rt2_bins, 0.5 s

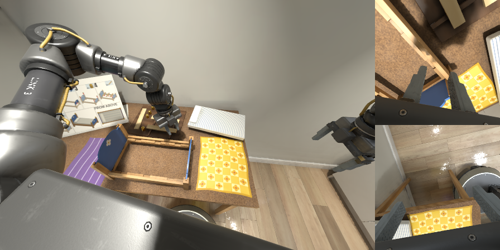R 450 -397 243, 0 0 -100, -98 -18 0, 110. L 468 185 150, 1 -17 -99, 75 -65 12, 36. Base. Camera 125 20 638, 62 16 -77, 26 -97 0

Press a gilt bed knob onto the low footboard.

0 128 128 128 128 128 128 0 169 170 117 113 135 198 173 128 128 128
